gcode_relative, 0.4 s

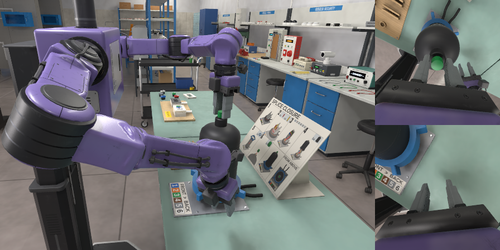R 430 -314 113, 29 28 -91, 71 -71 0, 38. L 463 -112 317, 0 0 -100, 38 -92 1, 35. Base. Camera 250 -860 583, 13 92 -38, 99 -13 2

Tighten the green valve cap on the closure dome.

T2 G91 G1 X-0.4 Y0.7 Z-0.2 A0.0 B0.1 C46.6 S34.9
